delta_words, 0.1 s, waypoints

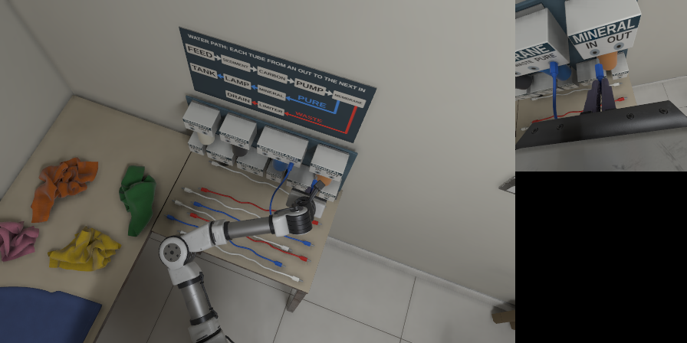R 163 1261 487, 26 71 66, 93 1 -37, 5. Base. Camera 1535, -1 91 40, 100 1 0

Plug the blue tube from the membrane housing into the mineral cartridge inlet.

R down 1 near 1 cw 1 close 4 B500500500
